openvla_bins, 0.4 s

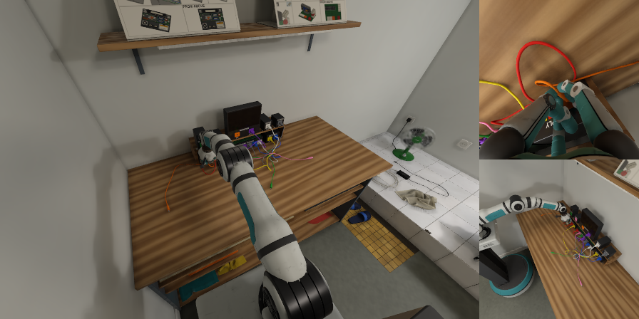R -198 15 1156, -14 50 86, -40 -82 41, 26, tips 0 28 99, 9 -3 147, 11 13 147, -11 13 148, -9 -3 148. Base. Camera 835, 0 -73 -68

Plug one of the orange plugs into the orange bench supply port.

127 127 128 133 125 127 18 128 128 128 134 126 131 133 131 131 128 128 128 123 127 131 128 128 128
